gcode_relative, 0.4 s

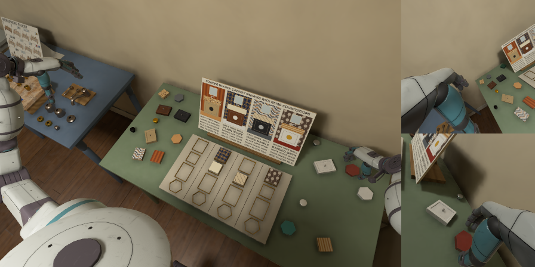R 830 -455 39, 0 0 -100, 75 66 0, 70, tips 21 12 153, 34 103 155, 9 103 155. L 438 673 484, 0 0 -100, -100 0 0, 119, tips 21 14 152, 34 -129 154, 9 -130 154. Base. Camera 160 -197 1143, 41 35 -84, 49 -86 -13

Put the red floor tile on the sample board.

T1 G91 G1 X0.0 Y-0.6 Z-13.2 A0.0 B0.0 C0.0 S70.4
